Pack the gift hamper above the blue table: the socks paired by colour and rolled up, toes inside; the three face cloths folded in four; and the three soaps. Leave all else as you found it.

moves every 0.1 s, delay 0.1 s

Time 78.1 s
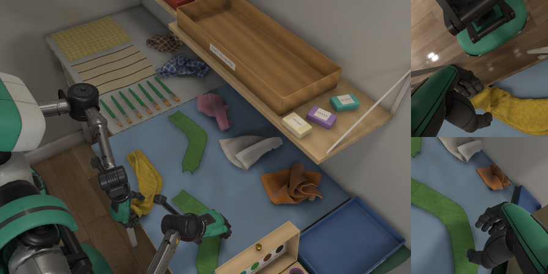C549 R506751377500600500575500566043t515518624i521575625m504576625r487576622l473578609e453692283 L451762408547574547553433552045t515483624i521424626m504423625r488422622l472421609e408712470

L504500506500494500500
L503500505500496500500
hold
hold
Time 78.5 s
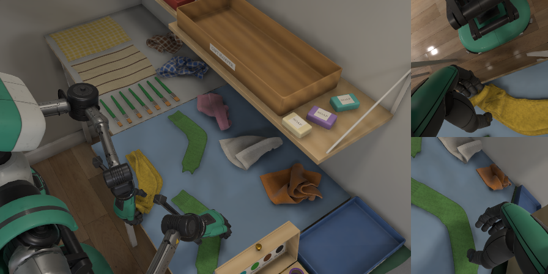C549 R506751377500600500575500566043t515518624i521575625m504576625r487576622l473578609e453692283 L452762411544574551549433556045t515483624i521424626m504423625r488422622l472421609e407712471

hold
hold
L500500500498497501500t500499500r500501500l500501500
L500501501496495503500t500498500i500502500m500502500r500502500l500502500
L499502502493492504500t500495500i500503500m500501500r500507500l500506500
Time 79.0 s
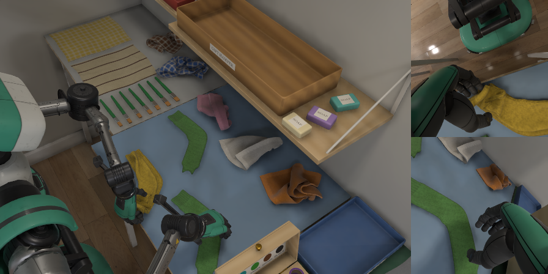C549 R506751377500600500575500566043t515518624i521575625m504576625r487576622l473578609e453692283 L452762411542576550548435558044t515483624i521424626m504423625r488423622l472421609e407712471

L499502502491490505500t500499500m500502500r500503500l500502500
L499502502489489506500t500498500i500502500r500504500l500504500
L499502502489490507500t500492499i500505499m500503500r500504500l500504500
L500503502490490507500t499500500i500501500m501500500r500501500l500502500
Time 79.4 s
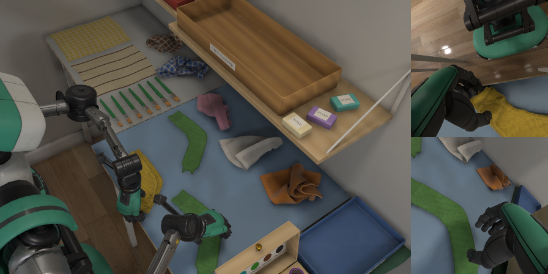C549 R506751377500600500575500566043t515518624i521575625m504576625r487576622l473578609e453692283 L451763411527586543543449575036t515478624i521428625m504426625r488429622l472427609e404717474

L501503502490489506500t500495499i500504499m500502499r500504500l500504500e493506507
L501503502489491506500t500501500i500500501m500502500r500499500l500499500
L501503503488494506500t500497500i500501500m500501500r500502500l500502500
L501503504486497506500t501491499i500504499m500502500r500502500l500502500
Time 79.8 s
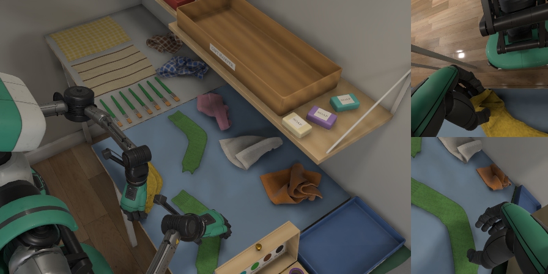C549 R506751377500600500575500566043t515518624i521575625m504576625r487576622l473578609e453692283 L451765412514594531537466587032t515476624i521430626m504428625r488430622l472428609e400720476

L501503504486499506500t500502501i500501500m500500501r500500499l500501500
L501502503488500505500t500498500i500503500m500502500r500503500l500503500
L501501502492500504500t499504501i500498501m500502500r500498500l500498500
L500501501496500502500i500499500
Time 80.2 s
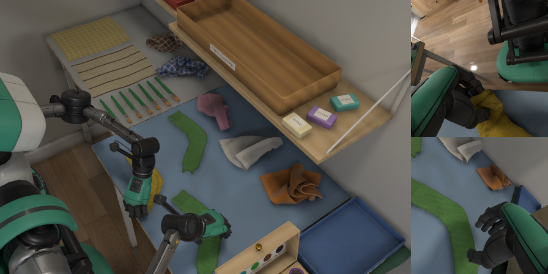C549 R506751377500600500575500566043t515518624i521575625m504576625r487576622l473578609e453692283 L451766413506599514538485591027t515473624i521432625m504430625r488433622l472431609e397724478

Lt500503500
L500500500t500503500
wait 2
L500501500
L500501500500501501500t500498500i500502500m500502500r500503500l500502500
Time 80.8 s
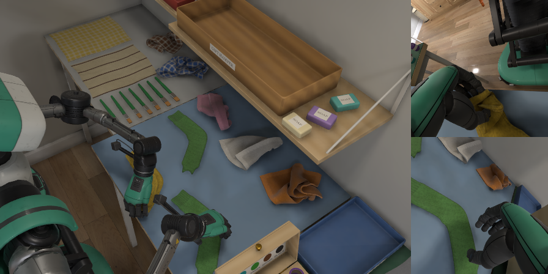C549 R506751377500600500575500566043t515518624i521575625m504576625r487576622l473578609e453692283 L451766413506599513538486591030t515476624i521431625m504431625r488430622l472428609e397725478

Lt500497500i500501500m500501500r500506500l500505500
L500502500t501492499i500504500m500502500l500505500
Lt501486497i500507499m500503499l500504500
Lt501484496i499508498m500504499r500502500l500503500
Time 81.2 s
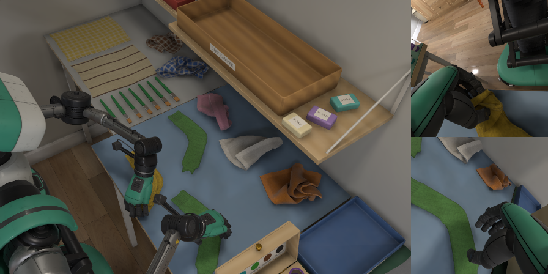C549 R506751377500600500575500566043t515518624i521575625m504576625r487576622l473578609e453692283 L451767413505599513539486591020t516470623i521435625m504433625r488436622l472434609e397725477

Lt499504501i500498500m500500501r500497500l500497500
Lt499507502i500497501m500501501r500499500l500499500
Lt500505502i500498501m500499501r500503500l500503500
L500501500501500499500t500496500i500503500m500501500r500505500
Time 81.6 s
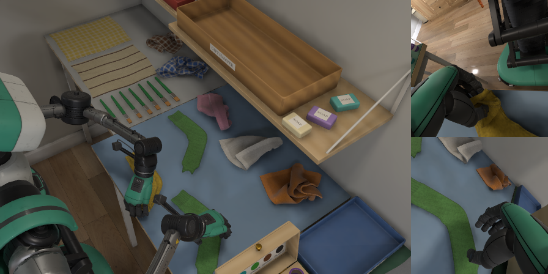C549 R505751377500600500575500566043t515518624i521575625m504576625r487576622l473578609e453692283 L451767412505599513539486591018t515469623i521436625m504435625r488436622l472434609e397725477

L500501500502500499500t501490498i500507499m500503499r500504500l500504500
L499501500502500499500t501490497r500503500l500502500
Lt501489496i500506498m500504498l500502500
L500502500t501490497i500506498m500504499r500502500l501502500
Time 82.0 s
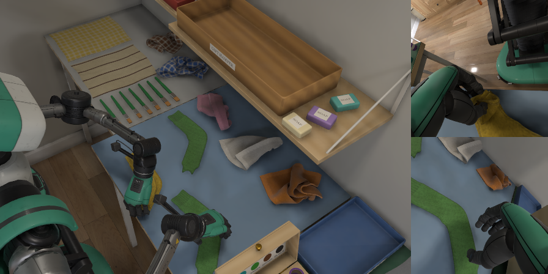C549 R506751377500600500575500566043t515518624i521575625m504576625r487576622l473578609e453692283 L451767413507599515538483591008t515462622i521441624m504437624r488440622l472438609e397724478

Lt500508502i500501501m500503501r500505500l501505500
Li500496502r500505500l500506500
Lt499508502i500496501m500503501r500506500l500505500
Lm500504500r500506500l500506500
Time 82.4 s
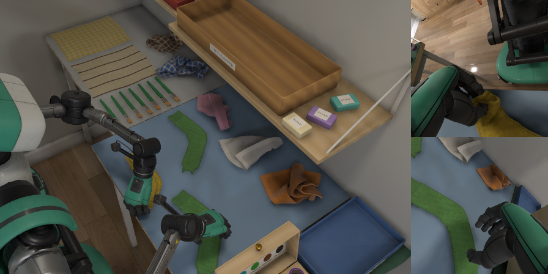C549 R505751377500600500575500566043t515518624i521575625m504576625r487576622l473578609e453692283 L451767413507599515538483591011t515467623i521440625m504441625r487446622l472444609e397724477

Lm500505500r500506500l500506500
Lt500502501m500505500r500505499l500505500
Lm500505500
Lm500505500r500502500
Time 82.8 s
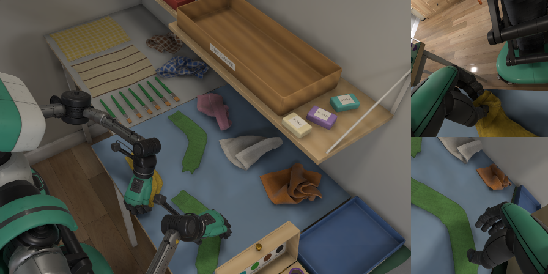C549 R505751377500600500575500566043t515518624i521575625m504576625r487576622l473578609e453692283 L451767413507599515538483591010t515468624i521439625m504447626r487452621l472450610e397724477

Lm500506500
Lt500498500i500499500m500501499r500496500l500499500
Lt501491498i500503499m500502498r500497500l500497500
Lt501485496i500507498m501503498
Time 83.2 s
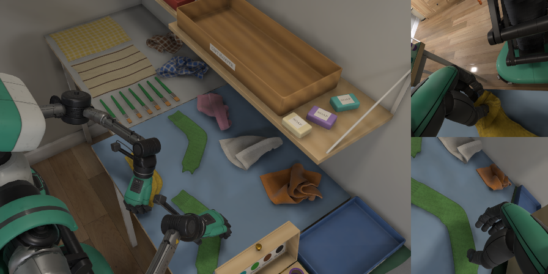C549 R505751377500600500575500566043t515518624i521575625m504576625r487576622l473578609e453692283 L451767413507599515538483591008t515468624i521439625m504449626r487451622l472450610e397724477

Lt502482495i499509498m501505498
Lt501484495
Lt500502501i500498502m500501500r500503500l500503500
Lt500495499i500499500m500503499r500501500l500501500
L499501500t500500501i501500500m500501499r500503500l500503500
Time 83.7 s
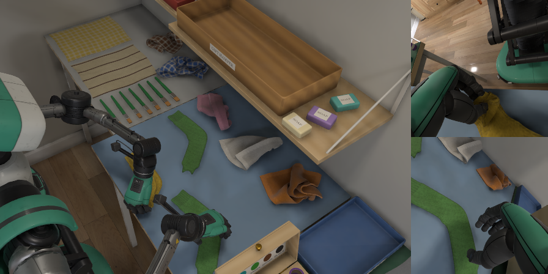C549 R506751377500600500575500566043t515518624i521575625m504576625r487576622l473578609e453692283 L452767413507599516538483591004t515464624i521443625m504449626r487450622l472448610e397724478

Li500505500
Li500504500
Li500505500
Lt500499499i500506499
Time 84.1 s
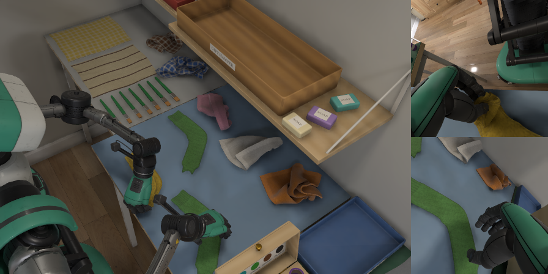C549 R506751377500600500575500566043t515518624i521575625m504576625r487576622l473578609e453692283 L451766413507599515538483591004t515465625i521444626m504448626r487453622l472451610e397724478

Li500507499
Li500507499
Li500507499
Lt501491498i499505498m500502499
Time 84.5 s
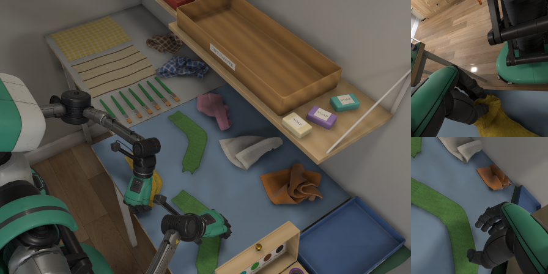C549 R506751377500600500575500566043t515518624i521575625m504576625r487576622l473578609e453692283 L451766412507599515539483591004t515467625i522448626m504448626r487453622l472451610e397724478

Lt502482495i498508497m500505498
Lt503474491i498511495m500507497
Li499512495
Lt503474491m501507497
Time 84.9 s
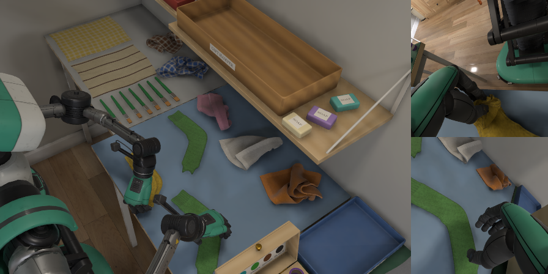C549 R505751377500600500575500566043t515518624i521575625m504576625r487576622l473578609e453692283 L451766413507599515538483591002t514467625i521450625m504450625r487453622l472451610e397724478

hold
Lt503473491i497513495
Lt503474490i497514494m500508496
hold
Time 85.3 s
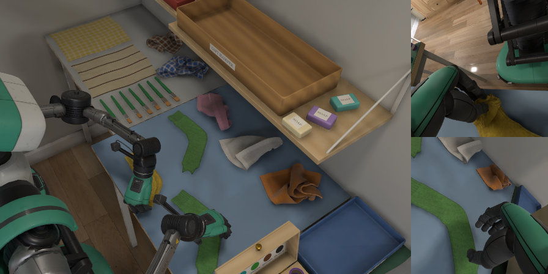C549 R506751377500600500575500566043t515518624i521575625m504576625r487576622l473578609e453692283 L451766413507599516538483591001t514465625i520448626m505450626r487453622l472451610e397724478

L500501500i500516494
L500498501497500502500
L501495502493500503500
L501492504490500505500t502474490m501507497
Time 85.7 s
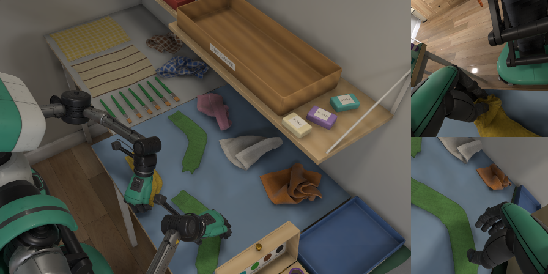C549 R506751377500600500575500566043t515518624i521575625m504576625r487576622l473578609e453692283 L452765413505599511539488591000t516465625i524449626m503451625r487453622l472451610e397725478

L502491505488499506500
L502491505487499506500
L503492506487499505500
L503492506487499505500
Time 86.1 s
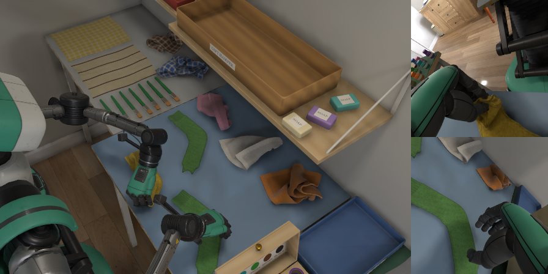C549 R506751377500600500575500566043t515518624i521575625m504576625r487576622l473578609e453692283 L452762414497600493538508592000t516464625i525449626m503451626r487453622l472451610e395727478

L503493507487498505500m501507496
L503494507487498505500
L502496507488499505500
L502497506491499504500
